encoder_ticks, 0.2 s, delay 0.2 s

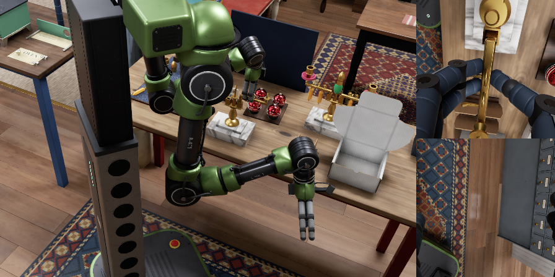R joints 20 -13 128 0 -103 100, 343 -412 159, -17 -61 -77, -51 -62 60, 126, tips 0 -75 146, 12 74 147, -12 74 147. L joints -14 2 123 -29 -101 -136, 466 168 201, -5 -6 -100, 75 66 -8, 4, tips 0 11 145, 12 -9 146, -12 -9 146. Torso joints 673. Base. Camera -312 -1025 1221, 34 67 -66, 91 -41 5
2281,1905,3500,2050,877,3183,126,0,-75,146,12,74,147,-12,74,147,1888,2070,3445,1720,902,504,4,0,11,145,12,-9,146,-12,-9,146,673,0,0,2048

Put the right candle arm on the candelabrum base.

2281,1905,3500,2050,877,3182,126,0,-75,146,12,74,147,-12,74,147,1888,2060,3441,1722,915,511,0,0,-11,134,12,12,134,-12,12,135,673,0,0,2048
